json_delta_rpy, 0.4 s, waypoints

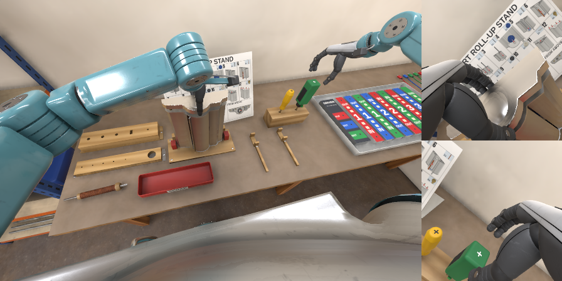R 540 -553 264, 4 9 -100, 100 0 4, 66, tips 15 6 124, 24 87 125, 6 87 125. L 489 -64 277, 1 0 -100, -100 3 -1, 66, tips 16 -6 124, 24 -88 125, 6 -88 125. Base. Camera 119 -17 623, 53 -13 -84, -24 -97 0

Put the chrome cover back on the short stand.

{"right": {"thumb": {"thumb_x": -0.2, "thumb_y": 0.2, "thumb_z": 0.0}, "index": {"index_x": -0.2, "index_y": 0.5, "index_z": -0.1}, "middle": {"middle_x": 0.0, "middle_y": -0.1, "middle_z": 0.0}}, "left": {"position": {"x": -0.7, "y": 0.0, "z": -9.1}, "rotation": {"roll": -0.4, "pitch": -0.2, "yaw": -0.3}, "grip": 0.54, "thumb": {"thumb_x": 1.2, "thumb_y": -18.1, "thumb_z": -1.0}, "index": {"index_x": -0.8, "index_y": 9.8, "index_z": 0.0}, "middle": {"middle_x": -0.1, "middle_y": 8.4, "middle_z": -1.0}}, "base": {"forward": 0.1, "left": 0.0, "turn_left": 0.0}}
